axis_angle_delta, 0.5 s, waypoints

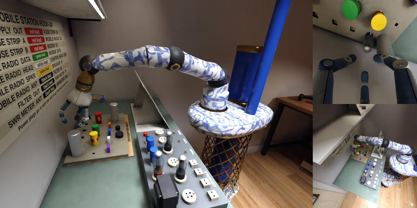R 779 -108 156, 37 -10 -92, 41 91 6, 44, tips 0 -30 146, 26 15 146, -26 15 146. Base. Camera 756 566 497, -45 -80 -40, -88 48 3

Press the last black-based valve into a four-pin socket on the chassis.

position: 0.0 -0.1 -9.0; rotation: -0.38 -0.92 0.09 0.4; gripper: 4.4; thumb: 0.0 0.0 0.0; index: 0.0 0.0 0.0; middle: 0.0 0.0 0.0
base: 0.0 0.0 0.0
